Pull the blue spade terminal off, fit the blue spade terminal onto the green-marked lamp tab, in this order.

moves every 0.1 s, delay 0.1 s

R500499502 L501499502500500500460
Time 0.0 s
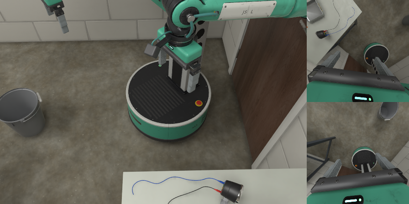C554 R415652448500600501441499581110e384607536 L513638373500600500440500580110e599598404

L502501501498500499460
L504504500496501499460
L508509498493502498460
R501499501 L512514495490503496460
L514517493487504495477
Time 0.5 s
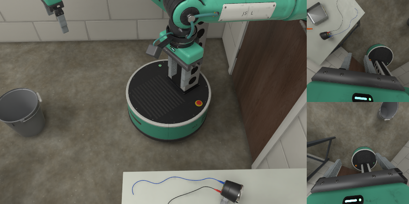C554 R415652448500600501441499581110e384607536 L515642372503600492442508581029e601600405

L515519492485505494500
L516520492484505494500
L516521492483505494500
L516521491483505494500
L516520491484504494500
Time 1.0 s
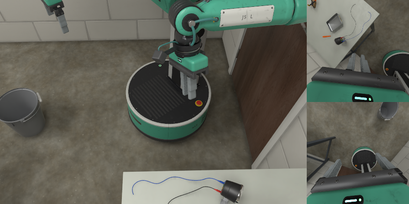C554 R415652448500600501441499581110e384607536 L524654366511591460453540579016e608603410

L515519491484504494500
L515519491483505494500
L515519491484505494500
L514519491484505494500
L514519490484505494500
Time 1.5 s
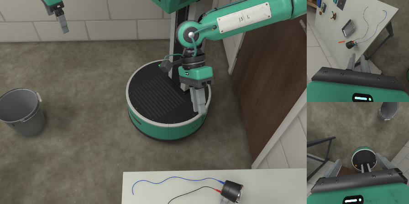C554 R415652448500600501441499581110e384607536 L531666360516573434466567566016e610596414

L513518489483505494500
L513518489483505494500
L512518490484505494500
L511517489484505494500
L511517488483505494500
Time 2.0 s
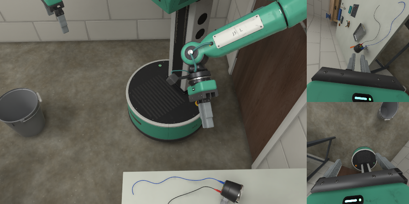C554 R415652448500600501441499581110e384607536 L538676353515548414480587545016e607598411

L511517487483505494500
L509516487484505494500
L508516487484505494500
L507516486483505494500
L506514486484504494500
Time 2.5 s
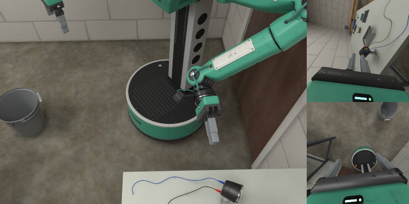C554 R415652448500600501441499581110e384607536 L543686345510518402493598517016e603610403

L504512486487504495500
L502508489490503496500
L501504494492502497500
L500502497
L500500500498501499500
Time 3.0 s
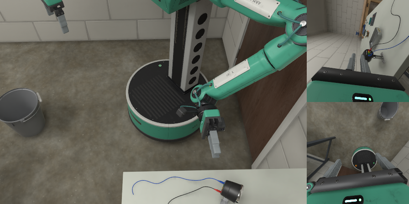C554 R415652448500600501441499581110e384607536 L544691340506500400500600500016e602619400

hold
L501499501500500500500
L501499501
L500501501
L500505500
L501510499
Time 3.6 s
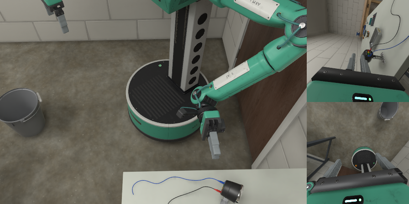C554 R415652448500600501441499581110e384607536 L544692340506500400500600500016e602621399

L501516498
L501520495
L500523492500501501500
L501520487
L501515482
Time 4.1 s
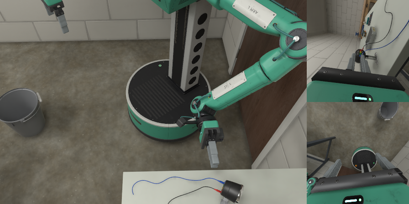C554 R415652448500600501441499581110e384607536 L544703336505500400500600500016e601629398

L501509480
L501503481
L501500485
L501498489
L501498494
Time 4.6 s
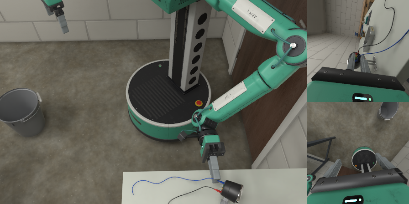C554 R415652448500600501441499581110e384607536 L545707326505500400500600500016e600635398

hold
hold
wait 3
L501497503
hold
hold
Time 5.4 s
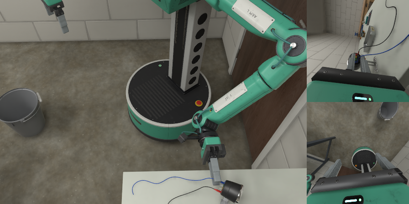C554 R415652448500600501441499581110e384607536 L545706325505500400500600500016e600634398

hold
L500499501500500501500
L500500501500501501484
hold
hold
hold
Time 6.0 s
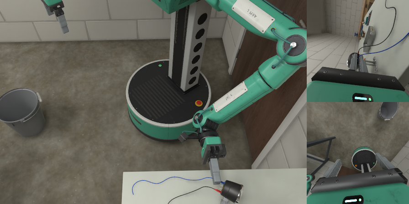C554 R415652448500600501441499581110e384607536 L545707325504500400499600500003e600634398

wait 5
L500497501
hold
hold
L498497502
L496498503
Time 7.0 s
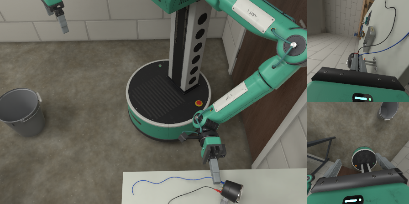C554 R415652448500600501441499581110e384607536 L545707325504500400499600500002e600634398

L494498505
L493498506
L492498506
L492498506
R500499502
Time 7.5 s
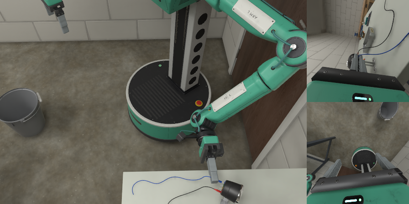C554 R415652448500600501441499581110e384607536 L542707326504500400499600500002e600635397

L500500502
R502499500
L500500501
hold
hold
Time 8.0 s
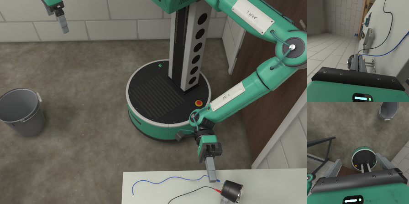C554 R415652448500600501441499581110e384607536 L542707326504500400499600500002e600636397

L499499500
L499500498
L499500497
L499499496
L500498497
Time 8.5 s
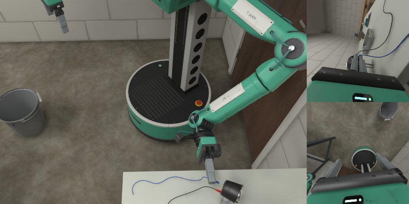C554 R415652448500600501441499581110e384607536 L541707325504500400499600500002e600637397

L502498499
L502498500
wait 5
L500499502
hold
hold
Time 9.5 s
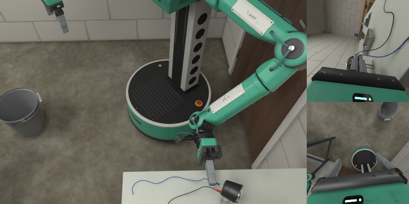C554 R415652448500600501441499581110e384607536 L541707324504500400499600500002e600637397

hold
L501498500499499499500
L502498500
hold
hold
hold
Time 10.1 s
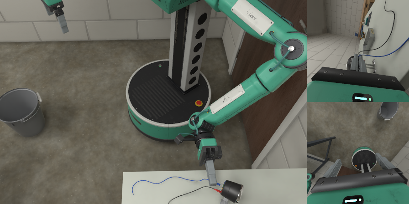C554 R415652448500600501441499581110e384607536 L542707324505499400500600499002e600638397

L501498501
L502498500
L503498500
L504498499
L504498499
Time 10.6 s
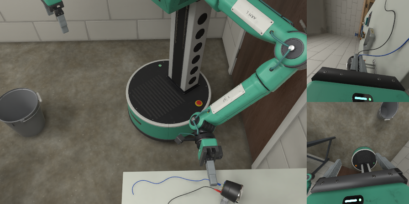C554 R415652448500600501441499581110e384607536 L542707324504499400500600499002e600637397

L505498498
hold
hold
hold
L506499498
L508499497
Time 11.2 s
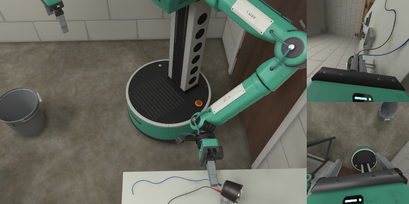C554 R415652448500600501441499581110e384607536 L543707323504499400499600499002e600636397

L509499496
L510499495
hold
hold
hold
L504499499
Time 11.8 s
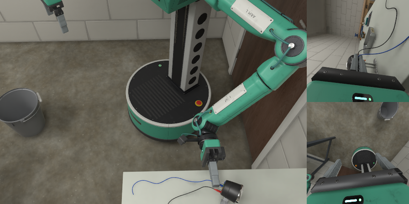C554 R415652448500600501441499581110e385607535 L544707323503499400499600499002e600635397

L502499500
L500499501
L499499502
L499499502
R500499502
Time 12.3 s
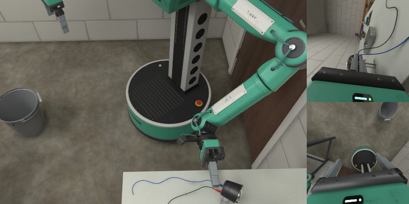C554 R415652448500600501441499581110e384607535 L544707323505499400500600499002e600636397

R500499502 L498499502
hold
L498499502500500500514
hold
hold
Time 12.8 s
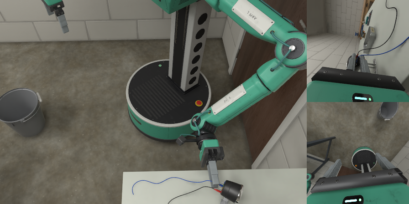C554 R415652448500600501441499581110e384607536 L543707323505499400500600499016e600637397

L502498502
hold
R501499502 L501498501
hold
hold
hold
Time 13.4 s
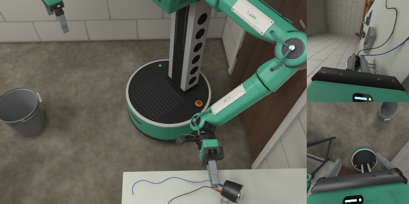C554 R415652448500600501441499581110e384607536 L543707323505499400500600499016e600637397

L500499510
L499498520
L499492530
L498485536
L498475531
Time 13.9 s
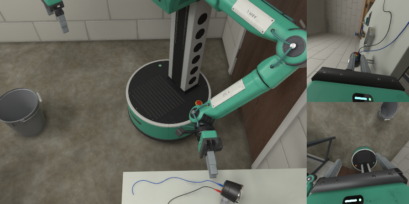C554 R415652448500600501441499581110e384607536 L543705332505499400500600499016e600635398

L499467522
L500470513
L500478506
L500488502
hold
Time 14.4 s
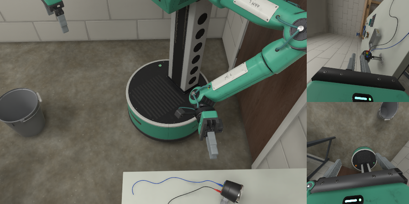C554 R415652448500600501441499581110e384607536 L542692340505499400500600499016e602622399

hold
hold
hold
hold
hold
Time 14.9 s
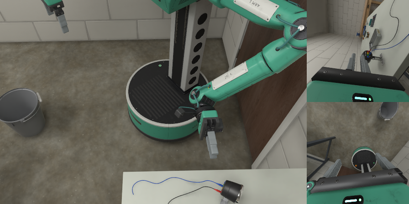C554 R415652448500600501441499581110e384607536 L542692340505499400500600499016e602622399

hold
hold
hold
hold
hold
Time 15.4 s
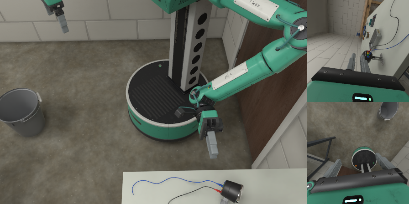C554 R415652448500600501441499581110e384607536 L542692340505499400500600499016e602622399

done
